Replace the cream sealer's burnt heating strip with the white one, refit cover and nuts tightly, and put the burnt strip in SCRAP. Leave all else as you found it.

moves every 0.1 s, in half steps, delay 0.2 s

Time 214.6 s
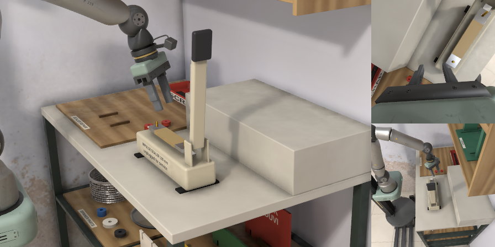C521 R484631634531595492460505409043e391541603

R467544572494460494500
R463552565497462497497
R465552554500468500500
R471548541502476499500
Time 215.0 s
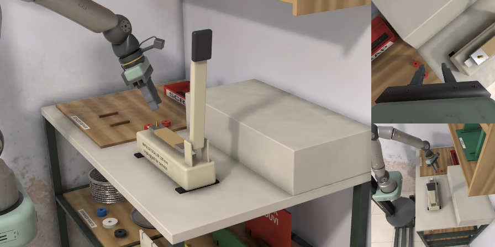C521 R478639651540592496492499400040e390542607

R481538525502486499500
R490526514500492500500
R497516505
R501508502
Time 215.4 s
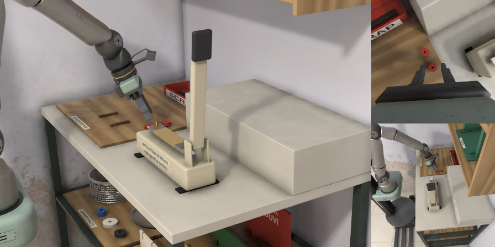C521 R473648659540591503509500400040e391543610

R499502498
hold
R500500500
hold
hold
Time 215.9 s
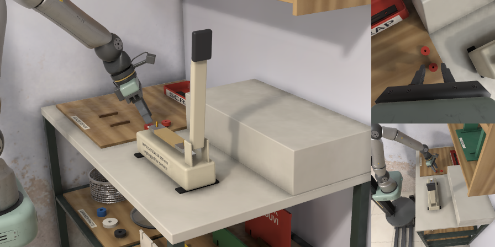C521 R472650660540591503509500400040e392543612

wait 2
R500504500
R500510500
R500516500
R500520500
R500520500
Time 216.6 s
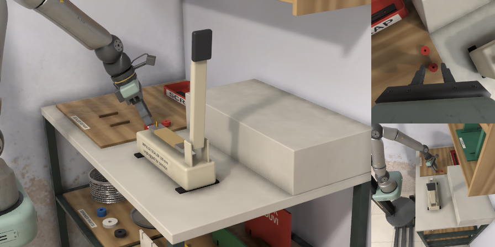C521 R472652660540591503509500400040e392543612

R499518498
R500512500
R500508500
hold
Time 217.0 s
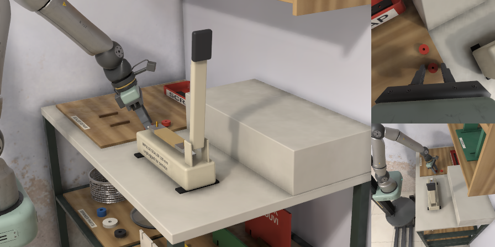C521 R472656660540591503509500400040e394544615

R500502500
R500502500500500500476
hold
hold
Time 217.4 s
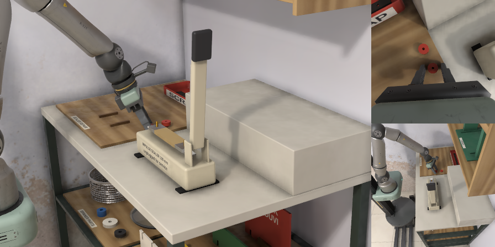C521 R472657660540591503509500400035e394544615

hold
hold
R501500502500500500490
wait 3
R500492500
R499482498
R500468494
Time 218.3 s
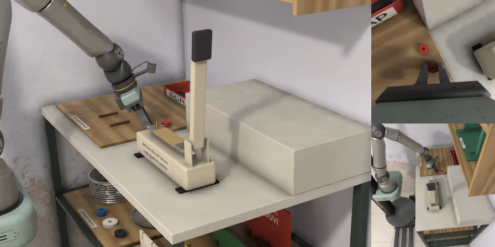C521 R472657660540591503509500400024e394544615

R502454487
R506438473
R510428461
R513428445
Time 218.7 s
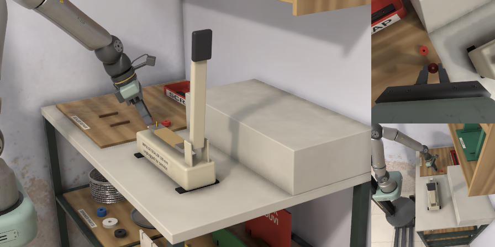C521 R472650658540591504509500400024e391543611

R518438433500500500500
R524454420
R530468412
R532480407
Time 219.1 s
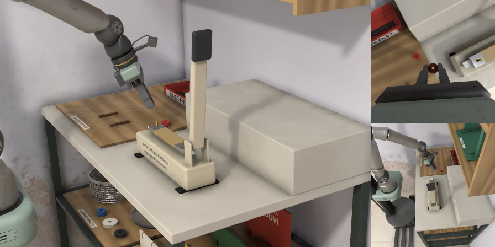C521 R475634647540591504510500400024e385540599

R535486402
R536490399
R536490399
R535490402
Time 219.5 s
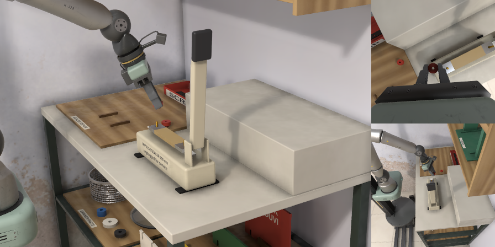C521 R482629626540591504510500400024e382540592

R535490402
R536492406
R534498413
R529506427
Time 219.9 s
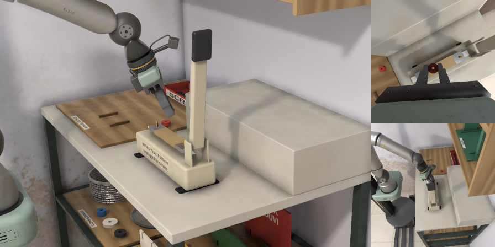C521 R490627604540591504510500400024e383540591

R523512444
R517516463
R510518480
R504512492
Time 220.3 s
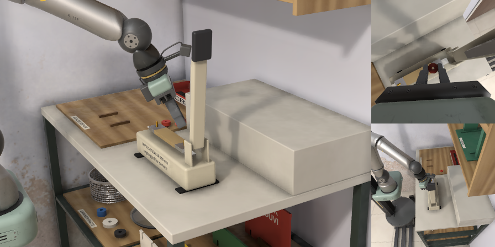C521 R497628587540591504510500400024e389541593

R501508497
R500504500
hold
hold
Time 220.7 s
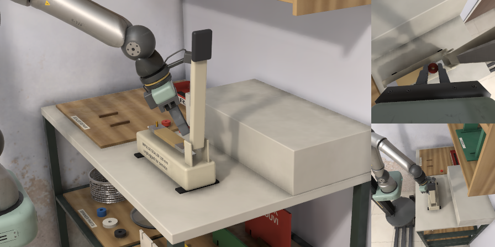C521 R498631584540591504509500400024e392541594

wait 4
R498502501
R498504501
R499506503
R501508502
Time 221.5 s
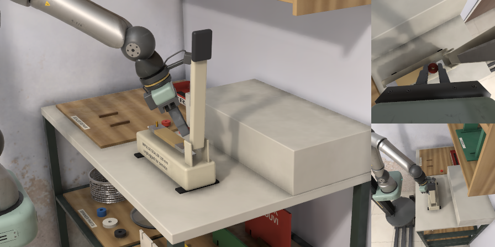C521 R498631585540591504509500400024e392541594

R500510500
R499512498
R500512500
R501510502
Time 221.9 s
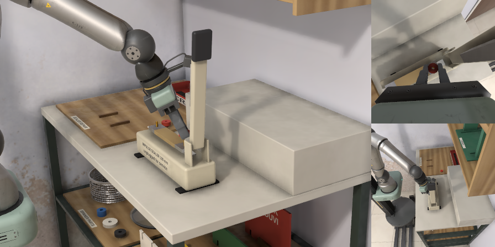C521 R498634585540591504509500400024e393541595

R500510500
R500512500
R500512500
R500512500
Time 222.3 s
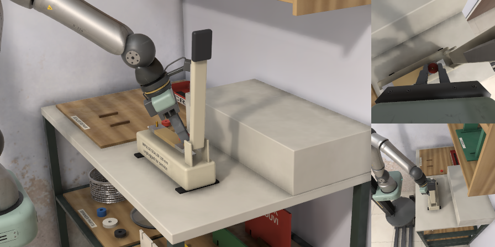C521 R498636585540591504509500400024e394541595

R500510500
R500500500
hold
hold
hold
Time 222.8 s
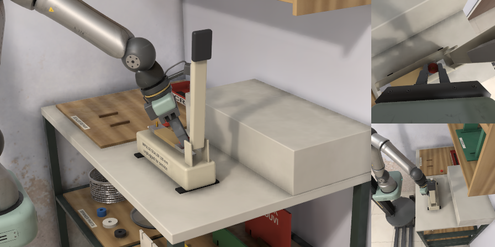C521 R498637585540591504509500400024e395542596

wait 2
R500500500500504500504
R500500500500526500500
R500500500500552500500
R500500500500566500500
R500500500500572500500
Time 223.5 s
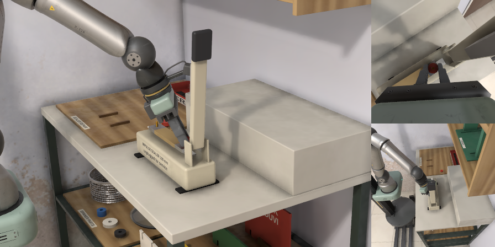C521 R498637585541591498495500400024e395542596

R500500500500576500500
R499502498500592500500
R497500499500608500500e549530589
R497500499500614500500
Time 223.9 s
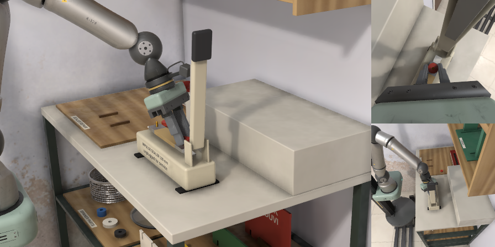C521 R498637584530591473433500426024e399544607

R498500501500616500500
R498500501500616500500
R498500501499614498500
R501500502497604499500
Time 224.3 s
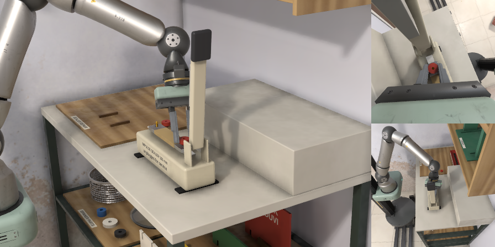C521 R497637584502592460400499494024e410552622

R501500502498588501510
R503500501499530498500
R502502499501466497500
R498498501502420499500
